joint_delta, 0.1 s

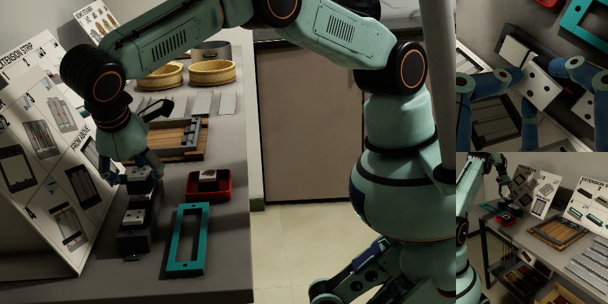R joints -38 46 52 -27 97 -46, 482 268 103, -7 -51 -86, 3 86 -52, 35, tips 0 -19 143, 27 12 146, -26 11 146. Torso joints 204. Base. Camera 272 1210 510, 4 -93 -38, -100 -1 -9

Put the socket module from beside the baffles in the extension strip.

R481526461484498468484t500503499i484494495m516494494 B500500500
